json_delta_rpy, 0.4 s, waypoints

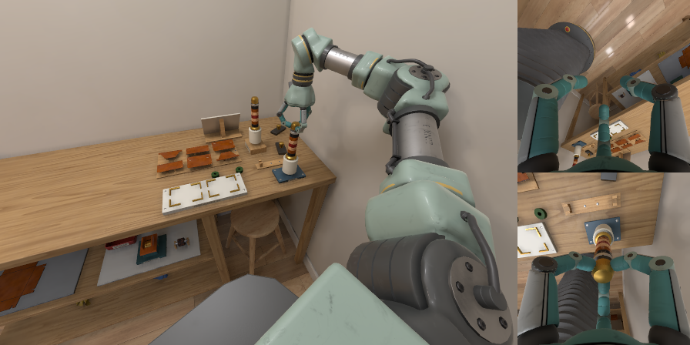R 485 -535 216, 0 0 -100, -85 -53 0, 24, tips 0 -21 131, 17 9 131, -17 10 131. L 278 281 302, 0 0 -100, 50 87 0, 55, tips 0 36 146, 31 -18 146, -31 -17 146. Base. Head -39 42. Camera 91 -53 556, 58 -47 -67, -63 -78 0

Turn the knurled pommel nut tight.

{"right": {"position": {"x": -1.9, "y": 1.5, "z": 0.2}, "rotation": {"roll": 0.0, "pitch": 0.1, "yaw": -58.5}, "grip": 0.07, "thumb": {"thumb_x": 0.0, "thumb_y": 7.0, "thumb_z": -3.5}, "index": {"index_x": -10.8, "index_y": -4.6, "index_z": -6.4}, "middle": {"middle_x": 9.6, "middle_y": -7.8, "middle_z": -7.4}}, "left": {"position": {"x": -0.6, "y": 0.5, "z": 0.0}, "thumb": {"thumb_x": 0.0, "thumb_y": 0.1, "thumb_z": 0.0}, "index": {"index_x": 0.1, "index_y": -0.1, "index_z": 0.0}, "middle": {"middle_x": 0.0, "middle_y": -0.1, "middle_z": -0.1}}, "base": {"forward": 0.1, "left": 0.0, "turn_left": 0.0}, "head": {"pan": 0.7, "tilt": 0.1}}
